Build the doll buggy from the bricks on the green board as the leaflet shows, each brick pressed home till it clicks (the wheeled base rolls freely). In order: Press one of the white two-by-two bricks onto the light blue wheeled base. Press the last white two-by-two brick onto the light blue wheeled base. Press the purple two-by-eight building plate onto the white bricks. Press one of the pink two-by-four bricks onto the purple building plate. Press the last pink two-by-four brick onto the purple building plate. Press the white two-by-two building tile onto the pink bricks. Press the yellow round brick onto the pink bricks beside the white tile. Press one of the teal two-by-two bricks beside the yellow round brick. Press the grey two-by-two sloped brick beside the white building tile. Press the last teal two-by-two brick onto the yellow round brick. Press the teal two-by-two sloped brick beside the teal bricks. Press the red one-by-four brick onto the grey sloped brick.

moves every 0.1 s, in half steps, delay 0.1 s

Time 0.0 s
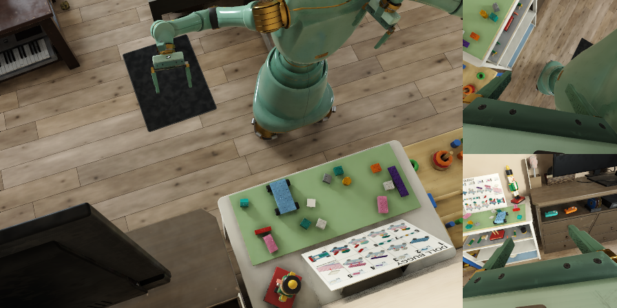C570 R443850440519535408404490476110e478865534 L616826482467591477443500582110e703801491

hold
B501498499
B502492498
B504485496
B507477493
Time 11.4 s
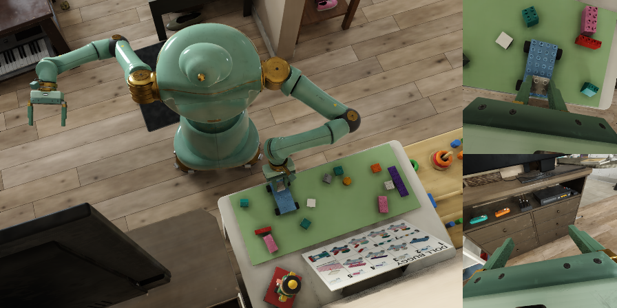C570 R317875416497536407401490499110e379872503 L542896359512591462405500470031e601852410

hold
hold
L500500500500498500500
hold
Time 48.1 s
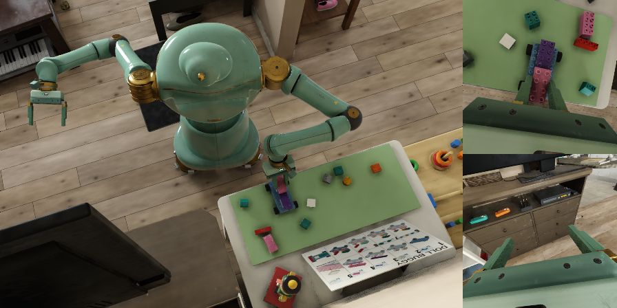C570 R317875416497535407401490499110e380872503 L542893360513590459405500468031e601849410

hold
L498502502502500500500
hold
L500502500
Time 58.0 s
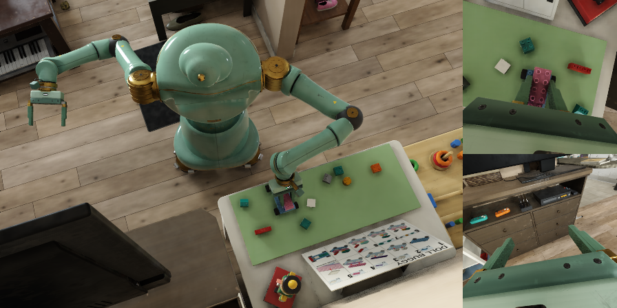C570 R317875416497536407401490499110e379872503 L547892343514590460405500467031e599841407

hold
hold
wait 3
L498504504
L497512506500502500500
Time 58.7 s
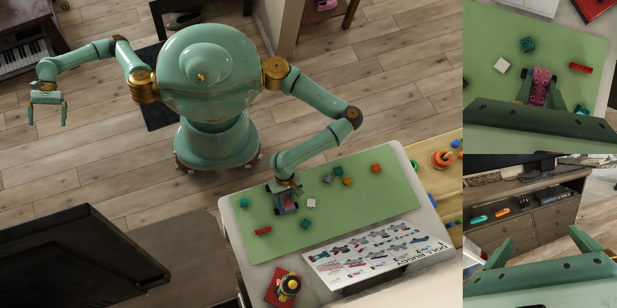C570 R317875416497536407401490499110e379872503 L547892343514590460405500467031e599842407

L499516506
L500518504
L500520502
hold
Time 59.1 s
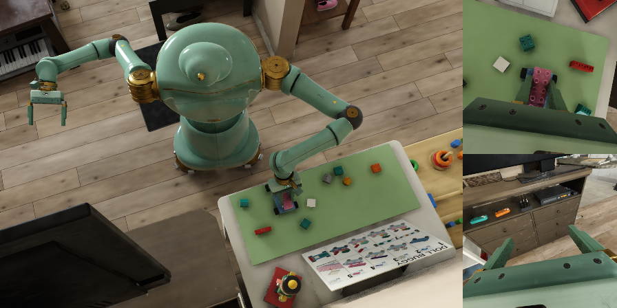C570 R317875416497535407401490499110e379872503 L547893344514590458405499468031e600842407

L500506500
L500496502502500500500
L498494500
hold
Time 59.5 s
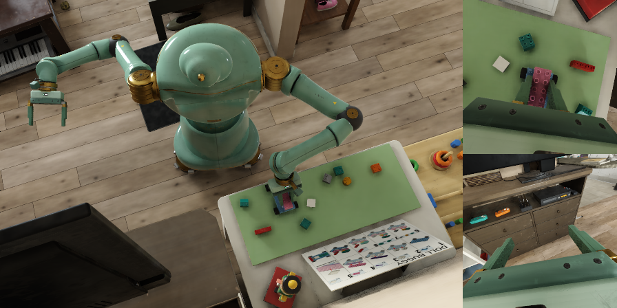C570 R318875416497536407401490499110e380872503 L547894344514590459405500468031e600843407

L498496500
hold
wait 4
L500514500
L500526500
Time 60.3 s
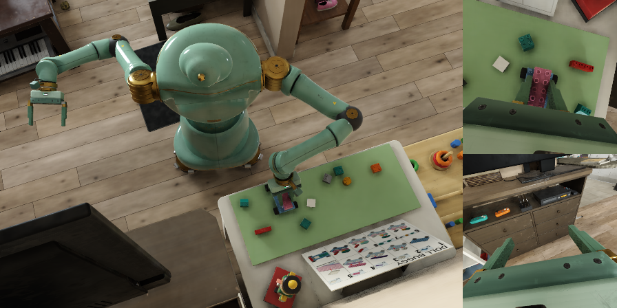C570 R317875416497536407401490499110e379872503 L546893344514590459405500468031e599842407

L498524504
L500522502504500502500
L500512500504500502500
L500502500504500500512
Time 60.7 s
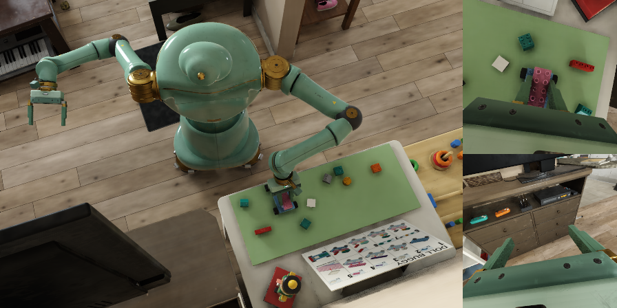C570 R317875416497535407401490499110e379872503 L546894344514590458405500468031e599843407

L500500500502500500500
hold
L500496502
hold
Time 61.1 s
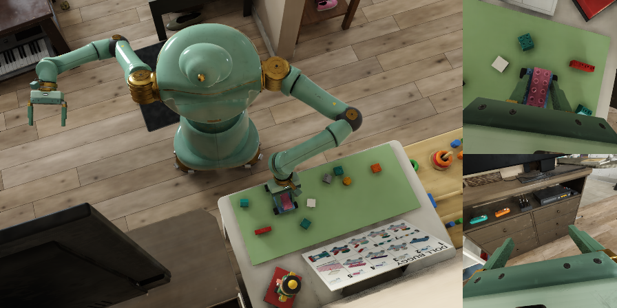C570 R317875416497536407401490499110e379872503 L546894344514590459405500468043e599843406

hold
hold
L502472502500502500500
L510446501500506500500
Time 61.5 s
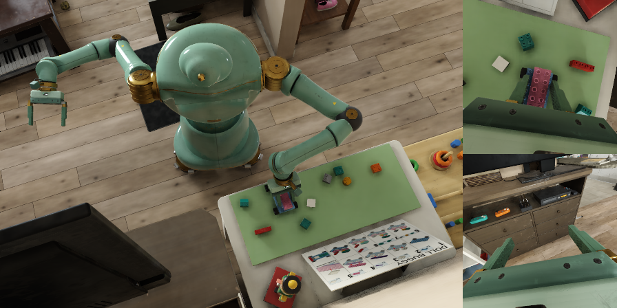C570 R317875416497536407401490499110e379872503 L546893344514590459405500468043e599843407

L534446502502516500500
L561462505504528502500
L575480506504534502500
L575494506502536502505
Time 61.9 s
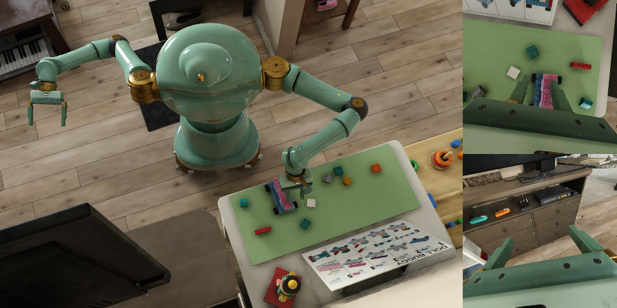C570 R317875416497535407401490499110e379872503 L556883345507591459401500483043e604839414

L573514506502536500500
L569530504502532500500
L547548503502522500500
L523562504502510500500
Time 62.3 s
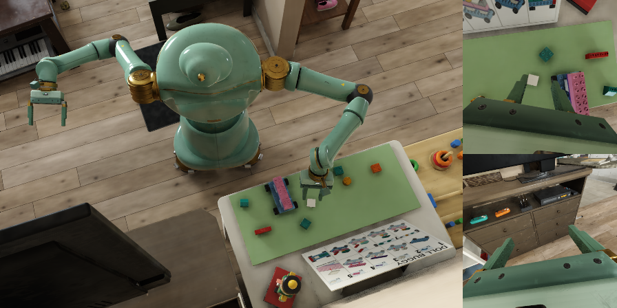C570 R318875416497535407401490499110e379872503 L571888345497592460400500508048e610842428

L506556501
L502540502
L500520502
hold
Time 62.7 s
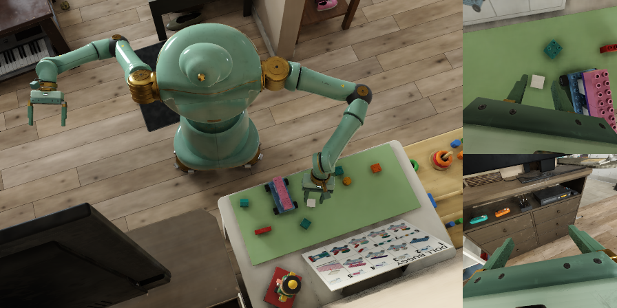C570 R317875416497536407401490499110e379872503 L573898346496592461401500510048e611845430

hold
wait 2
L500510500e500496498
L500524498
L502536496
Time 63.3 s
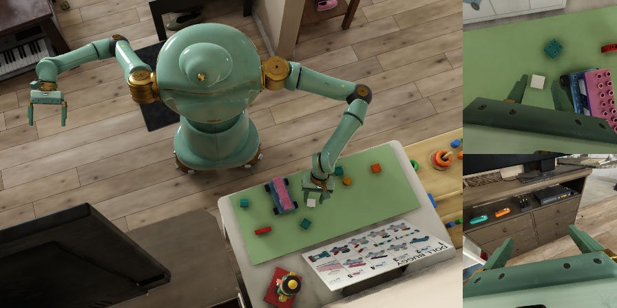C570 R317875416497535407401490499110e380872503 L573899346496592461401500510048e611845430

L502544500500498500500
L502534500
L500522500
hold
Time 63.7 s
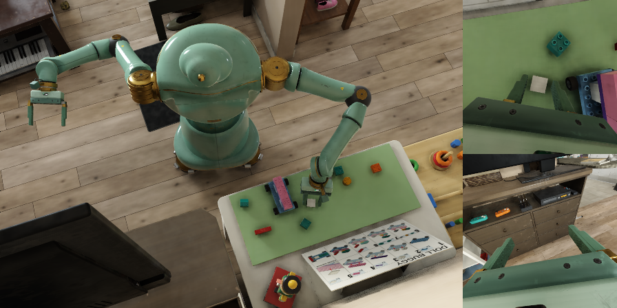C570 R317875416497536407401490499110e380872503 L573908345496592461400500509048e611847429

L500502500
hold
L500500502500500500460
L500498502500500500460
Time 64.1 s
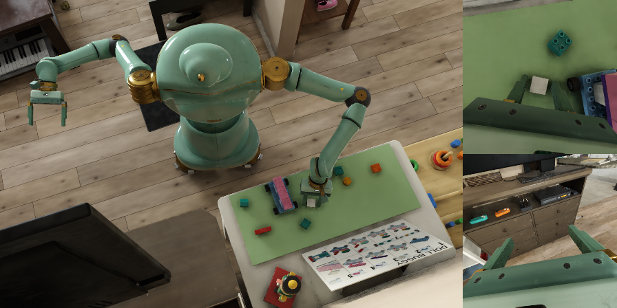C570 R317875416497536407401490499110e379872503 L573909345496592461400500509048e611848429

L500500500500500500469
L500500500
hold
hold
L500470500
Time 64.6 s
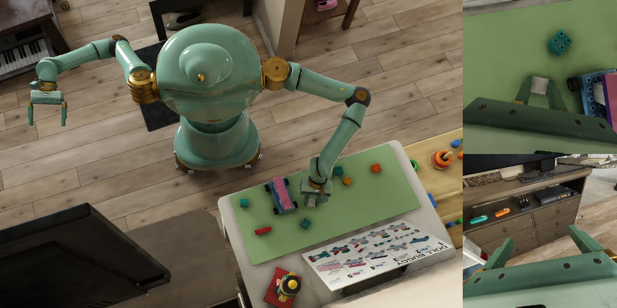C570 R317875416497536407401490499110e379872503 L573909345496592460400500510031e611848429

L496438500500498500500
L478418502500492500500
L458414505500482500500
L438420505500474498500
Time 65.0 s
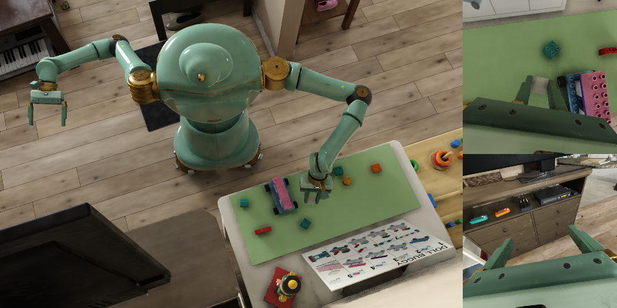C570 R318875416497535407401490499110e379872503 L570896346498592460400500505031e611845429

L422432505500468498500e473466437
L416446505500464500500e466464429
L418460507500464500500
L434494507500472500500
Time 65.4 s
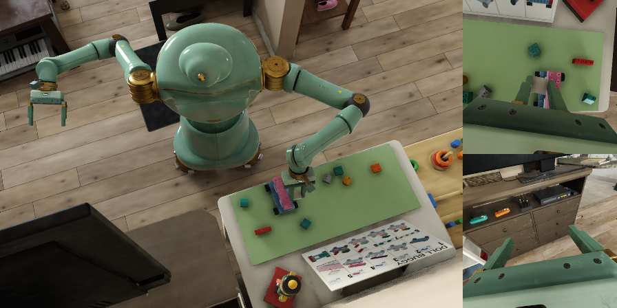C570 R317875416497536407401490499110e380872503 L553882347508592461402500480031e606838417

L456524505500482500500
L478536502500490500500
L492532501
L500520502
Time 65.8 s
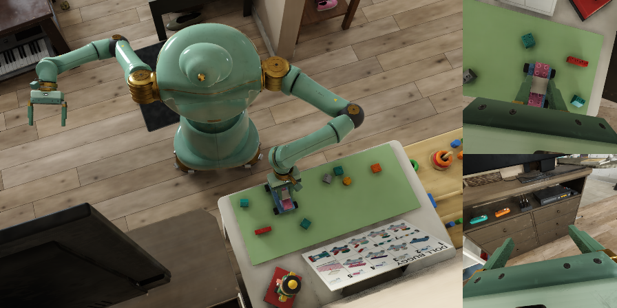C570 R317875416497536407401490499110e380872503 L545887348513592462405501468031e599838407

hold
hold
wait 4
L500504500
L500510500
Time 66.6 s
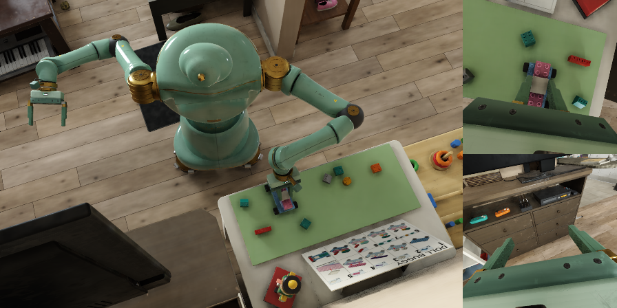C570 R317875416497536407401490499110e379872503 L545888348513592462405500468031e600839407

L500514500
L500516500
L500516500502500502500
hold
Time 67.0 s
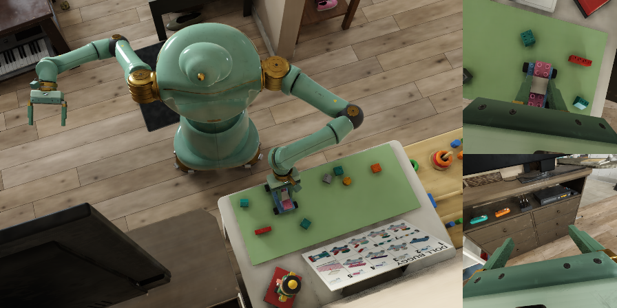C570 R317875416497535407401490499110e379872503 L545890348513591462405500468031e600840407

L500504500
L500496500
L500494500
hold
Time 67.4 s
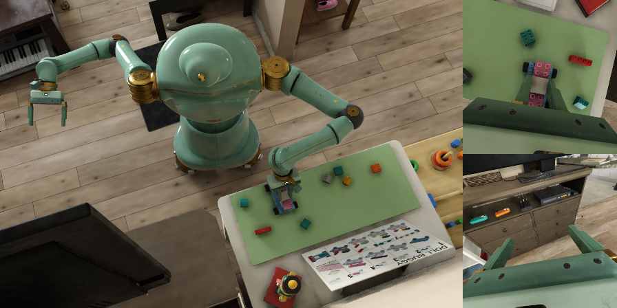C570 R317875416497536407401490499110e380872503 L545890348512592463405500468031e600840407

hold
L500496500
hold
hold
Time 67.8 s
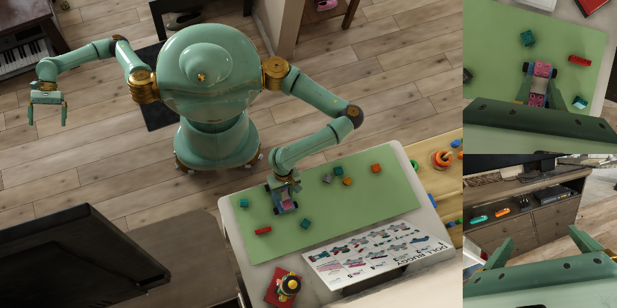C570 R317875416497536407401490499110e379872503 L545889347512592463405500468031e600840407

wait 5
L498510502
L498520502
L500516502502500500500
L500516500504500502500
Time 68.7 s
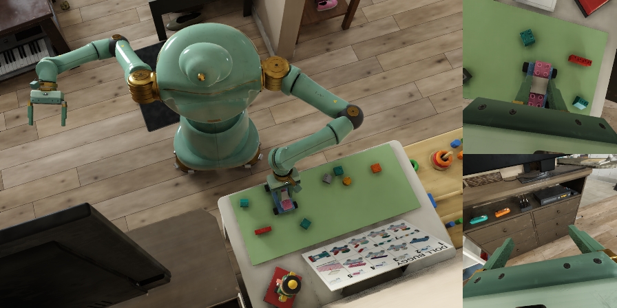C570 R317875416497535407401490499110e379872503 L545890348513592462405500468031e600840407

L502508500
L500500502502500500512
L500498500
hold
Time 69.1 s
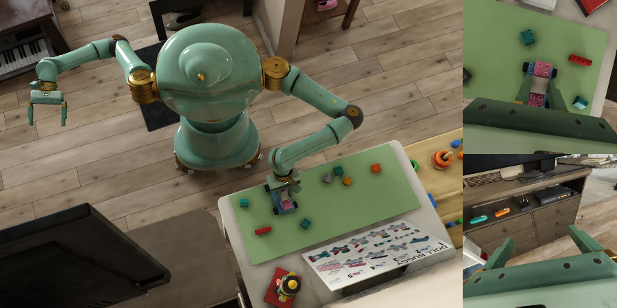C570 R317875416497536407401490499110e379872503 L545890348513592463405500468031e599840407

L500498502
hold
hold
hold
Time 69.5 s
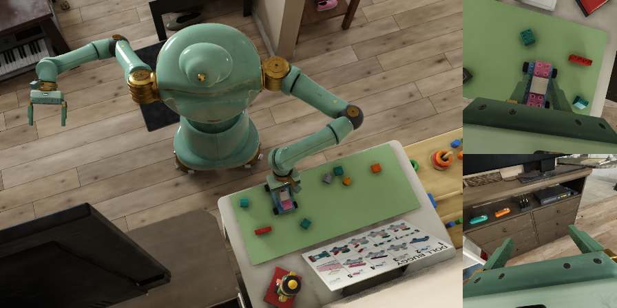C570 R317875416497536407401490499110e379872503 L545890348513592463405500468043e599840407

hold
L506472501
L519450506
L552460516500502500500
L584486529500504500500
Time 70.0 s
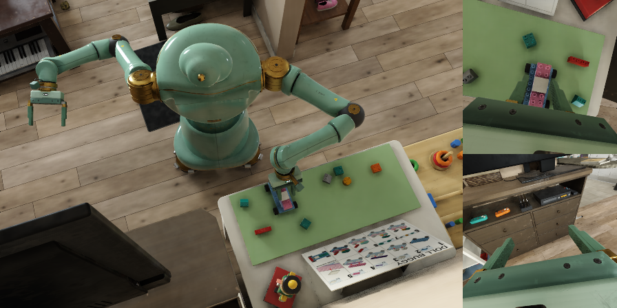C570 R317875416497536407401490499110e380872503 L547884348513592463405500468043e600837409

L600502533
L602510533500502500505
L600516533
L600518533502502500500
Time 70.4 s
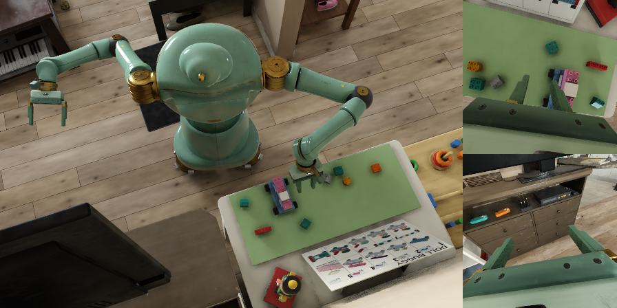C570 R318875416497535407401490499110e380872503 L567884355511592462404500471048e610839428

L600518533500504500500
L600518533500504500500
L600520533
L594522530500502500500
